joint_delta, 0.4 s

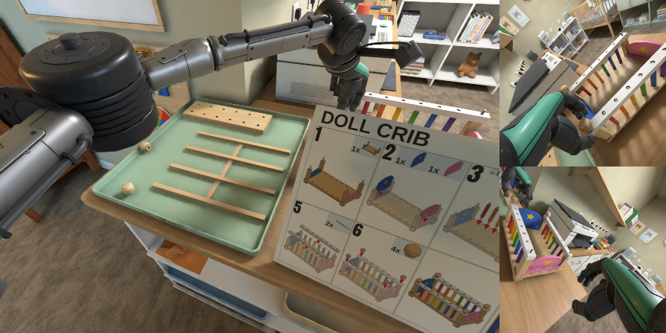R joints 95 83 -77 69 124 -55 -48, 575 -541 197, 26 13 -96, 88 37 29, 34, tips 15 22 124, 24 71 125, 6 71 125, -10 40 66, -21 39 60. L joints 106 5 -92 59 77 -57 31, 663 -96 161, 2 0 -100, -88 48 -2, 37, tips 15 -21 124, 24 -73 125, 6 -72 126, -10 -41 64, -22 -40 58. Torso joints 189. Base. Head 11 34. Camera 171 17 456, 68 16 -71, 19 -98 -4

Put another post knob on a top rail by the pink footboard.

R500500500500500500500499t500500500i500500500r500499500l500500500 L509499507499505489496501t500500500i500500500m500499500r500501502l501501501
